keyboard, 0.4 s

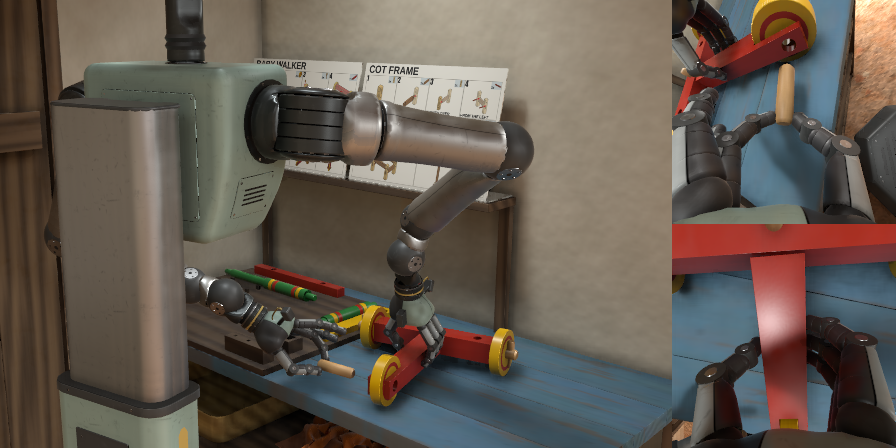R 168 672 1685, 12 96 26, 88 2 -47, 42, tips 0 -31 144, 23 29 146, 0 29 146, -23 29 147. L -34 673 1624, 81 58 -7, -44 54 -71, 15, tips 0 17 144, 23 -78 145, 0 -15 146, -23 -78 145. Base. Camera 731, 0 23 97, 100 0 0

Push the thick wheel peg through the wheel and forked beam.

R> x15 L> d24 f2 s16 k3 q1 l1 x14
